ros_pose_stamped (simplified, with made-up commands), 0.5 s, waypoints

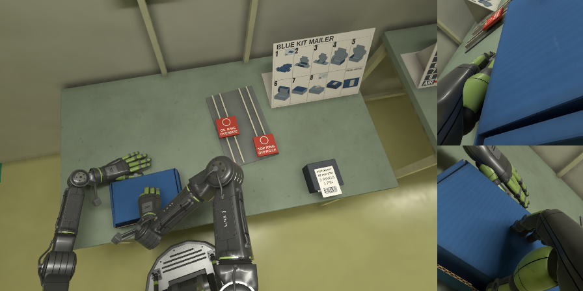R 383 -16 896, 5 1 -100, 100 -3 5, 79, tips 18 10 128, 21 103 125, 4 106 125, -13 103 121, -28 102 104. L 559 42 801, 5 -28 -96, -16 95 -29, 28, tips 55 -104 74, 27 -143 97, 5 -151 106, -17 -145 97, -40 -123 85. Base. Camera 181 -222 1945, 32 -10 -94, -31 -95 0
right_pose: {position: {x: 0.3829, y: -0.0160, z: 0.8957}, orientation: {x: 0.717, y: 0.696, z: 0.021, w: 0.016}}
right_gripper: {position: 0.0792}
right_thumb: {thumb_x: 0.0177, thumb_y: 0.0100, thumb_z: 0.1276}
right_index: {index_x: 0.0209, index_y: 0.1026, index_z: 0.1249}
right_middle: {middle_x: 0.0039, middle_y: 0.1059, middle_z: 0.1248}
right_ring: {ring_x: -0.0127, ring_y: 0.1029, ring_z: 0.1214}
right_little: {little_x: -0.0281, little_y: 0.1019, little_z: 0.1036}
left_pose: {position: {x: 0.5594, y: 0.0421, z: 0.8013}, orientation: {x: -0.081, y: 0.986, z: -0.144, w: 0.012}}
left_gripper: {position: 0.0280}
left_thumb: {thumb_x: 0.0549, thumb_y: -0.1041, thumb_z: 0.0743}
left_index: {index_x: 0.0266, index_y: -0.1435, index_z: 0.0969}
left_middle: {middle_x: 0.0048, middle_y: -0.1507, middle_z: 0.1056}
left_ring: {ring_x: -0.0172, ring_y: -0.1448, ring_z: 0.0971}
left_little: {little_x: -0.0404, little_y: -0.1231, little_z: 0.0849}
base: {forward: 0.0000, left: 0.0000, turn_left: 0.000}

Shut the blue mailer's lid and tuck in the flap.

right_pose: {position: {x: 0.3660, y: -0.0150, z: 0.8816}, orientation: {x: 0.710, y: 0.693, z: 0.089, w: 0.092}}
right_gripper: {position: 0.0943}
right_thumb: {thumb_x: 0.0150, thumb_y: -0.0078, thumb_z: 0.1245}
right_index: {index_x: 0.0210, index_y: 0.1023, index_z: 0.1250}
right_middle: {middle_x: 0.0039, middle_y: 0.1025, middle_z: 0.1254}
right_ring: {ring_x: -0.0126, ring_y: 0.1031, ring_z: 0.1214}
right_little: {little_x: -0.0280, little_y: 0.1019, little_z: 0.1031}
left_pose: {position: {x: 0.5540, y: 0.0376, z: 0.8012}, orientation: {x: -0.061, y: 0.987, z: -0.145, w: 0.011}}
left_gripper: {position: 0.0286}
left_thumb: {thumb_x: 0.0557, thumb_y: -0.1037, thumb_z: 0.0741}
left_index: {index_x: 0.0260, index_y: -0.1435, index_z: 0.0969}
left_middle: {middle_x: 0.0048, middle_y: -0.1536, middle_z: 0.1014}
left_ring: {ring_x: -0.0171, ring_y: -0.1452, ring_z: 0.0965}
left_little: {little_x: -0.0406, little_y: -0.1240, little_z: 0.0843}
base: {forward: -0.0001, left: -0.0001, turn_left: 0.000}
